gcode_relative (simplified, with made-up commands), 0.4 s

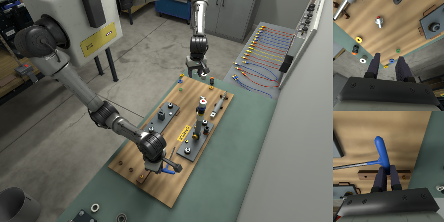R 537 -262 76, 7 -2 -100, 18 -98 4, 13. L 451 254 172, 1 0 -100, -74 -67 -1, 40. Base. Camera 754 -534 865, -33 54 -77, 86 51 -1

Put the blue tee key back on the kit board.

T1 G91 G1 X16.6 Y-36.3 Z-38.0 A-0.3 B11.1 C-10.2 S0.3
T2 G91 G1 X-14.2 Y12.2 Z-3.3 A-0.1 B0.1 C33.4 S40.1
